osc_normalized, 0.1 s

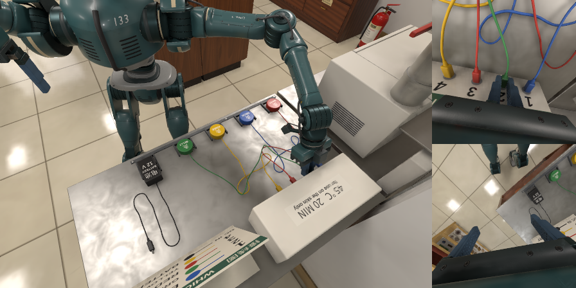R 403 -108 367, 0 0 -100, 0 100 0, 110. L 485 604 49, 27 14 -95, -45 89 0, 13. Base. Camera 785 302 680, -56 2 -83, 6 100 -1

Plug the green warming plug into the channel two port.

[0.000, 0.000, 0.000, 0.000, 0.000, 0.000, -1.00, 0.000, 0.000, 0.000, -0.004, 0.001, 0.000, 1.00, 0.000, 0.000, 0.000]
